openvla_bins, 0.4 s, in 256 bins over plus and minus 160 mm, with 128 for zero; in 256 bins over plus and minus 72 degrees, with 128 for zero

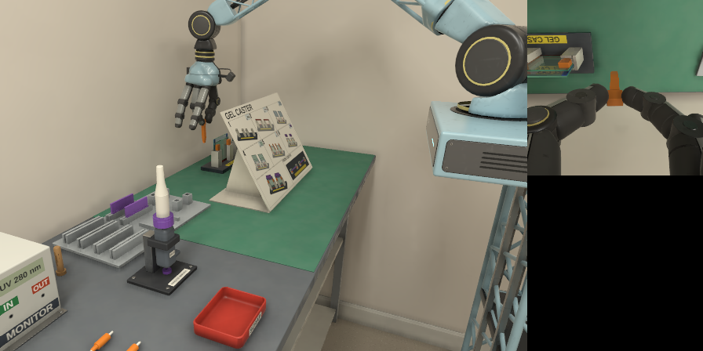R -189 -186 1259, -5 93 36, -45 30 -84, 13, tips 0 -19 175, 30 107 171, 0 17 178, -30 95 176. Base. Camera 468, 3 -94 -34

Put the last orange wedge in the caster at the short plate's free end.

159 104 193 128 127 128 0 128 128 128 128 128 128 128 128 128 128 128 128 128 128 128
